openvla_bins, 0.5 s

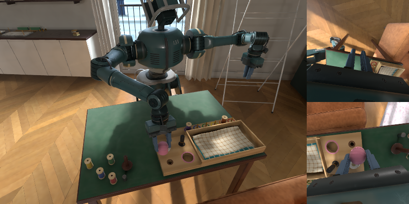R 38 179 692, 10 91 40, -94 22 -26, 44. L 529 -147 965, 4 80 60, 23 58 -78, 16. Base. Camera 666, -3 -80 -61

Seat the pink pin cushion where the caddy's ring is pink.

199 134 132 128 117 120 95 128 128 128 128 128 128 37 128 128 128
